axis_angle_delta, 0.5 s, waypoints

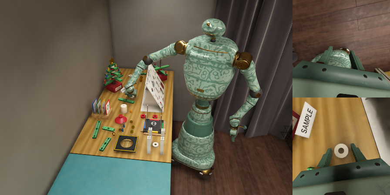R 207 -638 798, -50 -23 -83, -42 91 0, 60. L 25 339 578, -4 19 -98, 100 2 -4, 54. Base. Camera 1605 375 1954, -71 -43 -56, -52 85 0

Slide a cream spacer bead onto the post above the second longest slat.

right position: 0.0 0.0 -0.1; rotation: -0.72 -0.69 -0.08 0.1; gripper: 0.7
left position: 0.0 0.0 0.0
base: 0.0 0.0 0.0
